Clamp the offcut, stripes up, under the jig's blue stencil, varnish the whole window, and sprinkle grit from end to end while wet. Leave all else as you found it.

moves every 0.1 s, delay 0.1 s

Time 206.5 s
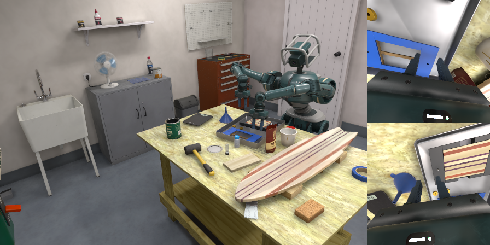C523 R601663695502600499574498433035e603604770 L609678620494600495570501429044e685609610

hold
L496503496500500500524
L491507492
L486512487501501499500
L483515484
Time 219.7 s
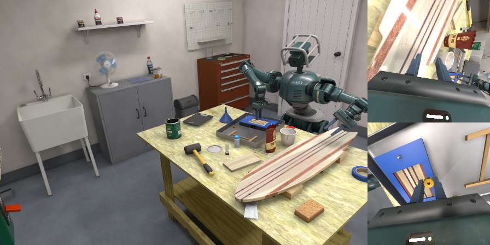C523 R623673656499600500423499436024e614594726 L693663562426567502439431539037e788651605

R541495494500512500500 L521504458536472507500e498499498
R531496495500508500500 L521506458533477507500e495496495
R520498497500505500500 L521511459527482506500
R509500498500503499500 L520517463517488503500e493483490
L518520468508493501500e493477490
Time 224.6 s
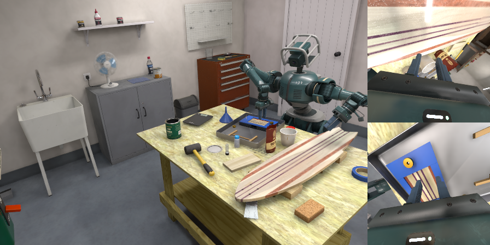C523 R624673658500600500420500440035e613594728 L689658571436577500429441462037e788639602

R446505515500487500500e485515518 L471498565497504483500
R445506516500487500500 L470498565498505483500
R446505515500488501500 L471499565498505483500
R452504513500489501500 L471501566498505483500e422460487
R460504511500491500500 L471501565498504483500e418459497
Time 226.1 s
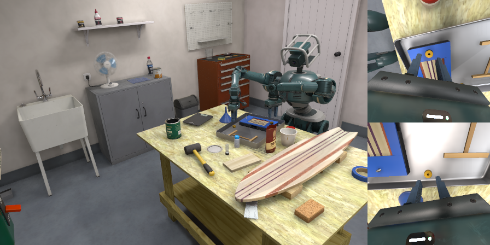C523 R580677669499600500445499416035e602607739 L644672653501600500408501461037e696608601

L500500500
hold
R500501500
R500506500
R501512501
R501516501
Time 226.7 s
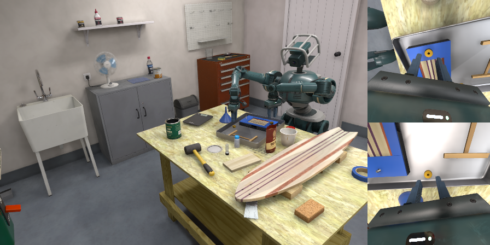C523 R580678669499600499445499416035e602607739 L643673653500600500408500461037e696608601

R501518500
R501517500
R500516500
R500514501
R500511500
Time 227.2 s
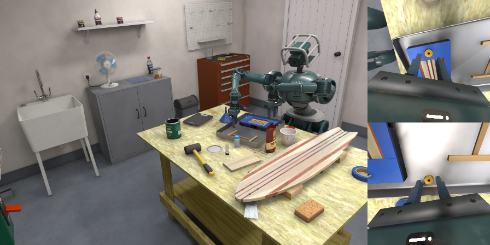C523 R580687669500600500445499416035e601611738 L643673653500600500408500461037e696608601

R500507500
hold
hold
hold
R500499500500500500486
hold
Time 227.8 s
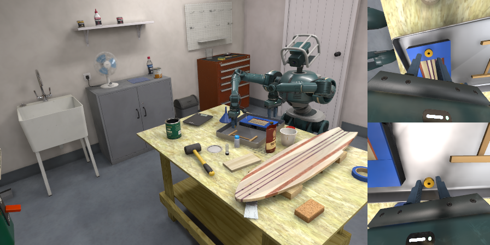C523 R580691669499600500445499416035e600613738 L643673653500600500408500461037e696608601

R500500500
hold
hold
R500500500500500500496
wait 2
R500493500 L500505500
R500484500 L500510500
R501476500 L500514500
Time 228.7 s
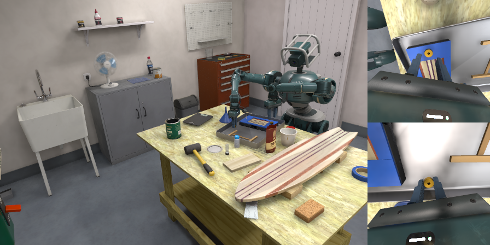C523 R580689669499600500445499416024e600612738 L643674653500600500408500461037e696609601

R504471502500502500500e505483504 L500515500
R513473508500507500500e506479511 L500513500
R522477514500512499500e506479519 L500511500
R532484521501516499500 L500510500
R540489526501520499500 L500509500
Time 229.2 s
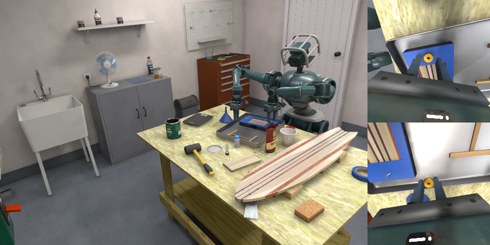C523 R585676673499600499437499422024e603603744 L643681653500600500408500461037e694612601

R541492527500521499500e504490531 L500506500
R537493524500519499500e504494528
R528495518500515499500 L500500500
R519496511501510500500
R509498505501505500500
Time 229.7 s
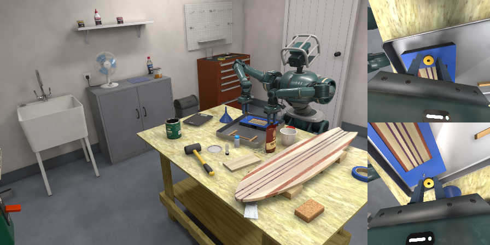C523 R605671686500600500414500448024e605596759 L643684653500600500408500461037e694614601

hold
hold
hold
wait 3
R500505500
R500509499
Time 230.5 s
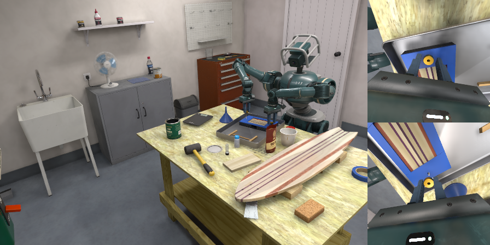C523 R607671688500600501412500452024e606595759 L643683653500600500408500461037e694613601

R500511499
R500512499
R500512500
R500510500
R500506500
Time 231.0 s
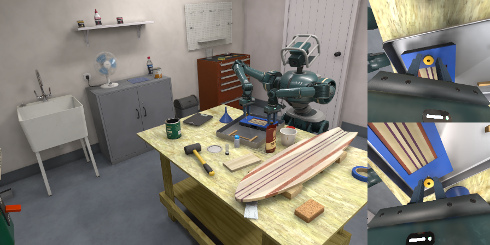C523 R607677687500600501412500452024e605598758 L643683653500600500408500461037e694613601

hold
hold
hold
R500501500
R500502500
R500504500
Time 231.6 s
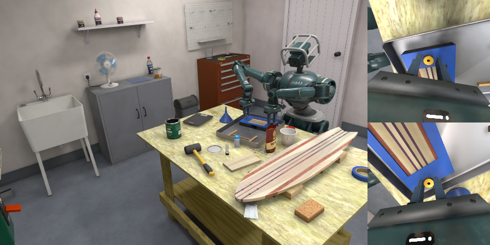C523 R607679687500600500412500452024e604599757 L643683653500600500408500461037e694613601

R500504500
R500504500
R500504500
R500504500
R500504500
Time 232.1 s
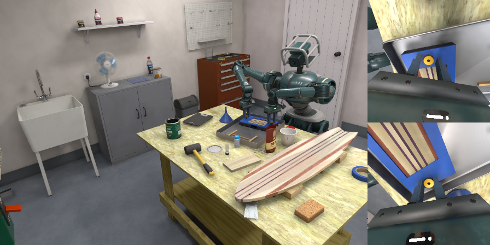C523 R606681687500600501412500452024e604599757 L643683653500600500408500461037e694613601

R501503500e497505502
Re497505502
hold
hold
L500500500500500500484
hold
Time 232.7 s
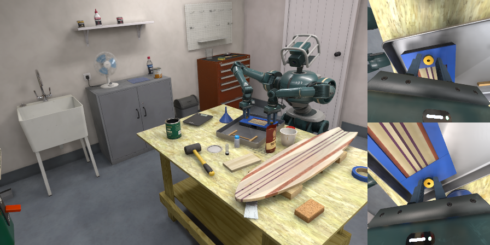C523 R607682688500600501412500452024e603601757 L643684653500600500408500461037e694613601

hold
hold
R500500500499503499500
R500500500499523500500
R500500500500544500500e500501500 L500500500500503500497
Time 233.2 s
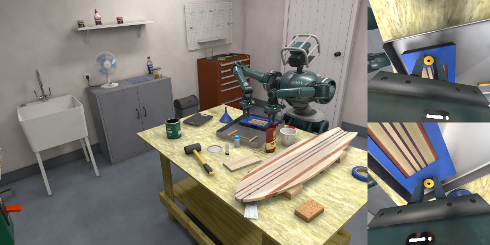C523 R607682688500600500411500454024e603601757 L643684653500600500408500461024e694613601

R500500500501552500500 L500501500500523500497
R501500500500553500500e499502500 L500501500500543500497
R501500500500553500500 L500500500500552500500
R501500500500554500500e501498499 L500500500500554500500
R501500500500554500500e499502500 L500500500500554500500
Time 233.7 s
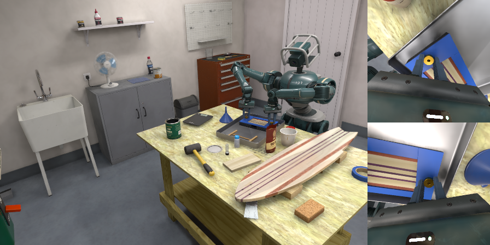C523 R606682688500600500410500544024e603601757 L643684653500600500401500515024e694616600

R501500500500554500500 L500500500500554500500
R502500499500555500500e500501499 L500500500500554500500
R502500499500554500500 L500500500500554500500e500504499
R502500499500554500500e501498498 L500500500500555500500
R502500499500554499500e498504500 L500500500500554500500
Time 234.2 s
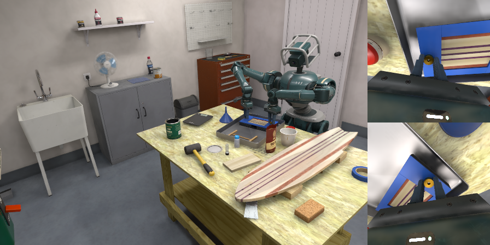C523 R606682688500600500492500600024e603600757 L643684653500600500461500592024e694619599

R502500499500554499500 L500500500500553500500
R502500498500555500500 L500500500500554500500
R501500498500555500500 L500500500500555500500
R501500498499550500510 L500500500500555499500
R500500499499531500509 L500500500500554499500e500503499
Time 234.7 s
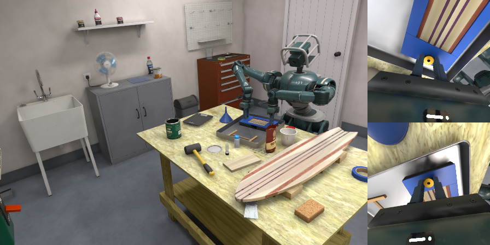C523 R606682688500600501582500557024e604599756 L643684653500600500559500580024e693622598

R500500500500507500500 L500500500500554500500
R500500500500478500500 L500500499500554500500
R500500500500456500500 L500500499500553499500
R500500500500447499500 L500500500500554499500
R500500500500445500500 L500500500500555500500e500501500
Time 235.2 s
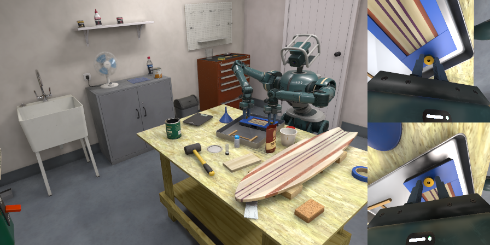C523 R607682688500600500578500562033e603599757 L643684653500600500600500491024e693625598

R500500500500444500500 L500500500500555500500
R500500500500445500500 L500500500500554499500
R500500499500445500500e497508502 L500500500500554499500
R500500500500445500500 L500500500500554500500
R500500500500446499500 L500500500500553500500
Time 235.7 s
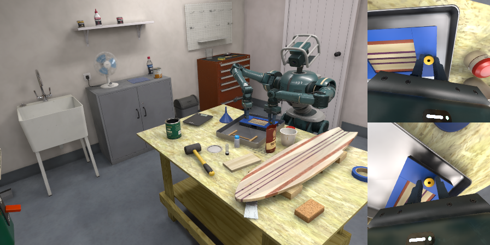C523 R607682687500600500484500599033e601605758 L643684653500600500543500410024e693627598

R500501500500445499500e497507502 L500500500500554500500e500500500
R500500500499445500500 L500500500500554500500
R501500500499445500500 L500500500500550500509
R501500500500445500500 L500500500500532499500
R500500500500445500500e499504500 L500500499500507500500
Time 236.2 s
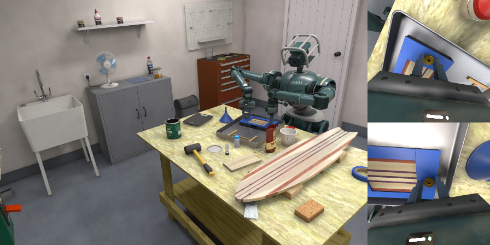C523 R607682688500600500407500536033e599610760 L643684654500600500447500415028e693628598

R500500500500445499500 L500500500500479500500
R500500500500445499500 L500499500500456500500
R500501500500446500500 L500500500500447500500
R500500499499446500500 L500500500500446500500e500493501
R500500499499445500500 L500500500500445500500
